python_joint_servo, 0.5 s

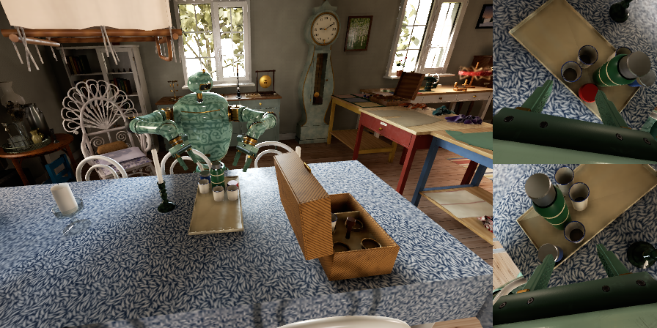R joints 112 25 -90 87 118 -75 18, 623 -16 156, 21 44 -87, 90 -44 -1, 76. L joints 109 43 -84 71 129 -85 -6, 693 239 163, 27 -42 -86, -84 -55 1, 76. Torso joints 176. Base. Camera 1724 236 683, -90 3 -44, 5 100 -3
right.servo_j([1.961, 0.440, -1.568, 1.511, 2.052, -1.304, 0.318])
right.gripper.move(0.076)
left.servo_j([1.902, 0.754, -1.463, 1.239, 2.246, -1.483, -0.098])
left.gripper.move(0.076)
torso.move(0.176)
base.move(0.000, 0.000, 0.000)

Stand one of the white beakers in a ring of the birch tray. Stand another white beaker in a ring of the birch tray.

right.servo_j([1.886, 0.332, -1.571, 1.383, 1.982, -1.253, 0.252])
left.servo_j([1.824, 0.659, -1.447, 1.104, 2.197, -1.422, -0.196])
